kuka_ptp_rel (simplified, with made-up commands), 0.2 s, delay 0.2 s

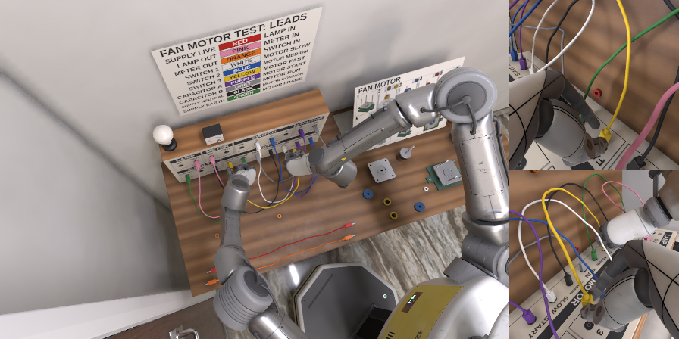R joints 121 52 -129 114 -131 42 -151, 641 -221 189, 52 -58 -63, 50 80 -33, 1, tips 16 38 135, 17 62 137, 7 48 67, -11 47 60. L joints 98 21 -132 68 19 8 10, 798 -67 79, 81 -11 -58, 46 74 50, 5, tips 16 -36 134, 17 -67 135, 7 -49 67, -11 -47 60. Torso joints 753. Base. Camera 480 174 1187, 22 -25 -94, -77 -64 -1

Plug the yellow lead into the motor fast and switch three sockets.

R: PTP_REL {A1 -1.04, A2 -0.14, A3 -0.64, A4 -2.48, A5 -0.02, A6 -1.93, A7 -1.18}
R: GRIP(0.0)
L: PTP_REL {A1 4.75, A2 4.72, A3 -0.43, A4 8.06, A5 -1.12, A6 -1.53, A7 1.42}
L: GRIP(8.1)
L: SET_thumb({thumb_x -1.0, thumb_y 1.1, thumb_z 0.0})
L: SET_index({index_x -1.0, index_y -0.9, index_z 0.0})
L: SET_middle({middle_x 0.0, middle_y 1.0, middle_z 4.4})
L: SET_ring({ring_x 0.0, ring_y 1.6, ring_z 3.9})
